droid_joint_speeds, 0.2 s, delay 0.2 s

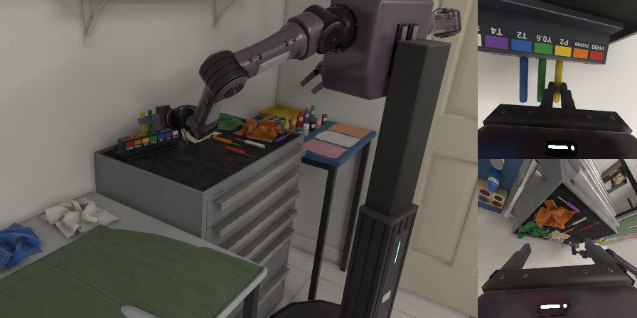R joints 66 94 -85 132 -31 10 64, 404 -189 1158, 35 66 -67, -88 47 0, 110. L joints 19 72 -66 96 40 -29 73, 575 450 1078, 94 26 -24, -26 96 0, 13. Torso joints 929. Base. Camera -652 1168 1545, 67 -64 -39, -67 -74 7

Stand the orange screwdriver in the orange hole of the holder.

[0.00, 0.00, 0.00, 0.00, 0.00, 0.00, 0.00, 0.00, 0.00, 0.00, 0.00, 0.00, 0.00, 0.00, 0.00, 0.75, 0.000, 0.000, 0.000, 0.00]
